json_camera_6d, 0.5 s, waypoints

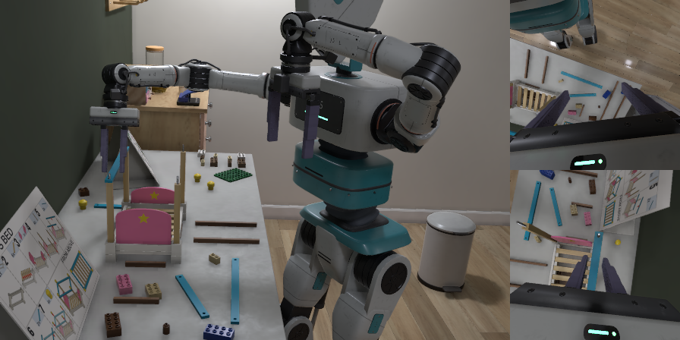R -390 -5 1527, -3 100 -1, -100 -3 -9, 36. L 78 -59 1256, -6 94 33, 52 31 -80, 128. Base. Camera 772, 6 -94 -33
{"right": {"position": [-0.390, -0.005, 1.527], "rotation": [0.088, -0.003, -0.996, -0.996, -0.030, -0.088], "gripper": 0.036}, "left": {"position": [0.078, -0.059, 1.256], "rotation": [0.852, -0.126, 0.508, 0.520, 0.310, -0.796], "gripper": 0.128}, "base": [0.000, 0.000, 0.000]}

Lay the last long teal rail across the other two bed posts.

{"right": {"position": [-0.379, -0.034, 1.522], "rotation": [0.089, -0.006, -0.996, -0.995, -0.036, -0.088], "gripper": 0.040}, "left": {"position": [0.077, -0.059, 1.256], "rotation": [0.852, -0.126, 0.508, 0.520, 0.310, -0.796], "gripper": 0.128}, "base": [0.000, 0.000, 0.001]}
